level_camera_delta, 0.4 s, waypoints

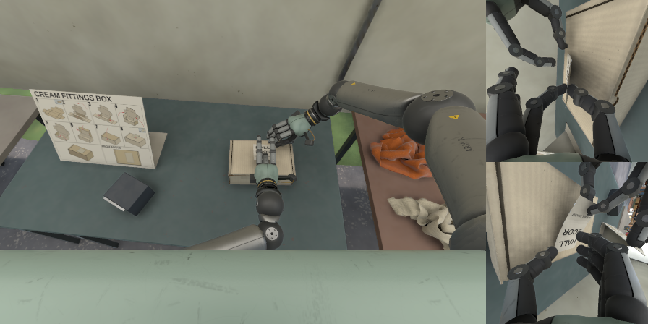R 124 683 478, -72 67 -19, -64 -75 -17, 30, tips 0 -25 145, 23 23 147, 0 23 146, -23 23 147. L 75 680 400, 1 45 89, -2 89 -45, 0, tips 0 8 144, 23 -81 144, 0 -5 146, -23 -86 142. Base. Head 0 60. Camera 1613, 0 87 50, 100 0 0

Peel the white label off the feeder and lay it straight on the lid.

R501500500500500500499t500500500i500500500m500500500r500500500 L499518493490500500500t500492496i500500500m500516491r500499500 B500500500
